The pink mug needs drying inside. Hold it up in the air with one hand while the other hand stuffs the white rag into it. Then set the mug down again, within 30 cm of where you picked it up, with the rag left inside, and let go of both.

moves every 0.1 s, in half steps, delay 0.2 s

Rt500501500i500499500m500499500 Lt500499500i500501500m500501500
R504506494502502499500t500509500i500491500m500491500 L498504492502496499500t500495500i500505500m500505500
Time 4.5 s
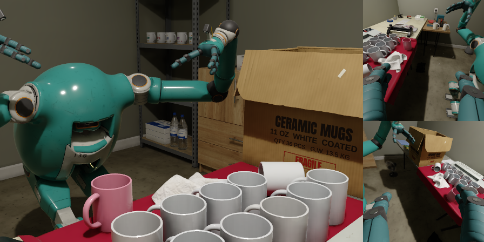C514 R400521495588547504518474405126t500425646i512574647m488574647e319561477 L509532546444548432422498563126t500575645i512426647m488426647e536565627

R512516486501506497500t500512500i500488500m500488500 L494512481504490499500i500505500m500505500
R522532472503512495500t500511500i500489500m500489500 L490524463506482498500t500495500i500505500m500505500
R533544458504518492500t500508499i500496499m500496499 L487534445508476499500t500496500i500504500m500504500
R539552450505522490500t500505500i500496500m500496500 L485538433510472499500t500500501i500501500m500501500
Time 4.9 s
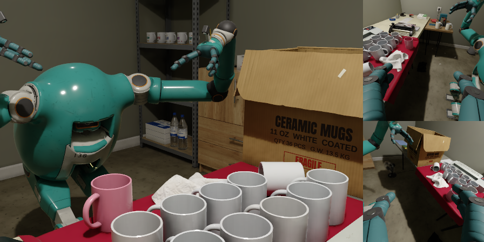C514 R403524491589546500513474404109t500436646i512562647m488562647e319564477 L508535541450551430418497557121t500570646i512431647m488431647e536564627

R542556447507524489500t500499500i500499500m500499500 L486540425510468497500t500493502i500506501m500506501
R544558446507524489500t500503502i500493501m500493501 L489540420510468497500t500498500i500501500m500501500
R543560444507524489500t500500499i500498500m500498500 L494542416510468499500t500494501i500505501m500505501
R543560444505526490500t500506500i500495500m500495500 L497542413510468499500t500487502i500511502m500511502
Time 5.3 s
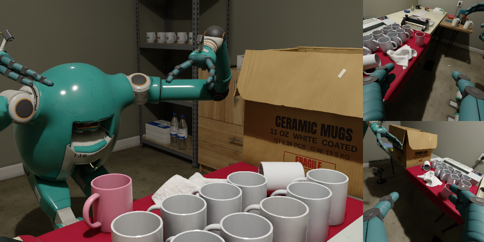C514 R412536480591539487495479402103t500439646i512559647m488559647e318576478 L506544526467557425407495537112t500565647i512436647m488436647e536562622

R543558444505526488500t500516500i500489500m500489500 L499540410510466497500t500499500i500502500m500502500
R546558446505524488500t500502500i500498500m500498500 L500540408510466497500t500505498i500496499m500496499
R546558446507524489500t500496499i500504499m500504499 L500542408510468497500
R543558444507526489500 L500542408511468496500
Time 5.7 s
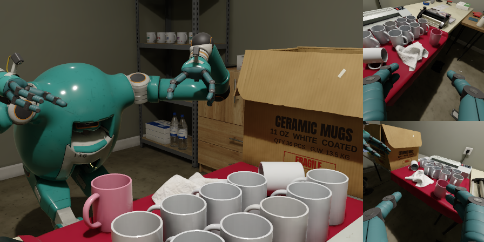C514 R421548468591532472476484404083t500450647i512550647m488550647e318585481 L507553506486563424401494513105t500561647i512440648m488440648e535560607

R543558444505526490500 L501542410512466498500
R545558444505524490500i500502500m500502500 L500540408510466499500
R546558446507524489500 L502542407510468497500
R544556446507524489500 L501540410510468497500
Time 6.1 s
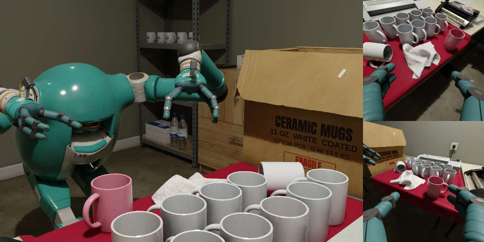C514 R431561456586527458459491409098t500442645i512557646m488557646e320589481 L507562487505570429401496489114t500566646i512435647m488435647e529558587

R540552449505524490500 L500538416510470497500
R533542460503518491500 L501532430508474498500
R524530471503512495500 L503524449506480498500
R513518483501508497500 L501514470504488499500
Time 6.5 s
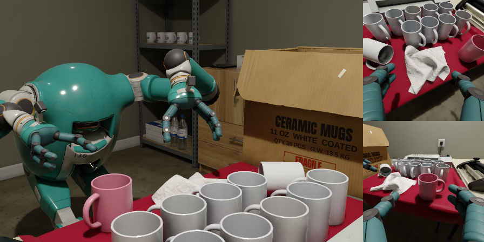C514 R440571445581523446445499417099t500442645i512558647m488558647e329597480 L508570469520574436405499468114t500567646i512435647m488435647e519556570

hold
hold
hold
hold
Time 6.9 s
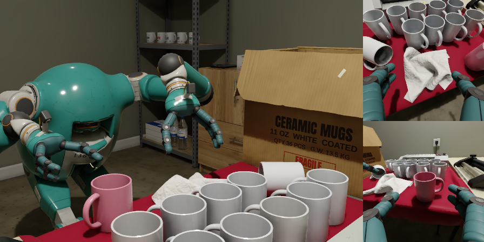C514 R441574443579522443442500419099t500442645i512558647m488558647e331600479 L508572466524575439407500463114t500567646i512435647m488435647e516556566

R512514490497500497500 L503514489t500494500i500504500m500504500
R525528479496500493500 L507530477
R542546468493500490500 L511550463
R552554460489500487500 L515560453t500498500i500504500m500504500
R554548460490500488500 L515560453t500499500i500504500m500504500
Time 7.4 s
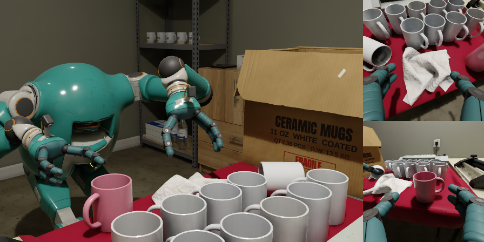C514 R445577440580519443442500419099t500442645i512558647m488558647e335606481 L509576463524576439407500463106t500562646i512438647m488438647e514558564

R553534462496500493500 L514554458t500498500
R550520465497500497500 L512544467t500498500i500504500m500504500
R548514466 L510534472t500497500i500504500m500504500
R541508470499500498500 L507528477500502500500t500497500i500504500m500504500
